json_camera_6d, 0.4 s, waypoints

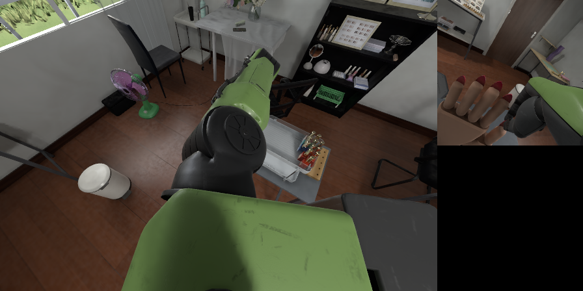R 27 -174 831, -11 52 85, -87 37 -34, 0, tips 14 41 124, 17 53 125, 6 45 63, -10 43 56. Base. Head -82 60. Camera 1559, 0 -49 -87
{"arm": {"position": [0.027, -0.174, 0.831], "rotation": [0.489, 0.770, -0.411, -0.866, 0.370, -0.336], "gripper": 0.000, "thumb": [0.014, 0.041, 0.124], "index": [0.017, 0.053, 0.125], "middle": [0.006, 0.045, 0.063], "ring": [-0.010, 0.043, 0.056]}, "base": [0.000, 0.000, 0.000], "head": [-1.427, 1.056]}

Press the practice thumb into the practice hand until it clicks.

{"arm": {"position": [0.027, -0.175, 0.831], "rotation": [0.486, 0.774, -0.407, -0.868, 0.370, -0.332], "gripper": 0.000, "thumb": [0.018, 0.063, 0.115], "index": [0.020, 0.032, 0.116], "middle": [0.006, 0.045, 0.063], "ring": [-0.010, 0.042, 0.056]}, "base": [0.000, 0.000, 0.000], "head": [-1.424, 1.055]}
